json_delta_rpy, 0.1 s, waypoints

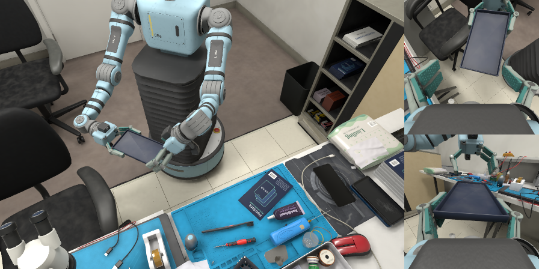R 532 19 59, 13 99 0, 99 -13 8, 96. L 561 154 107, 15 -62 -77, -99 -13 -9, 120. Camera 1002 486 882, -58 -22 -79, -33 94 -2

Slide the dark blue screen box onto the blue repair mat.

{"right": {"position": {"x": 0.1, "y": -0.3, "z": -0.3}, "grip": 0.73}, "left": {"position": {"x": -12.5, "y": -40.7, "z": 3.8}, "rotation": {"roll": -1.9, "pitch": -2.4, "yaw": -9.0}}}
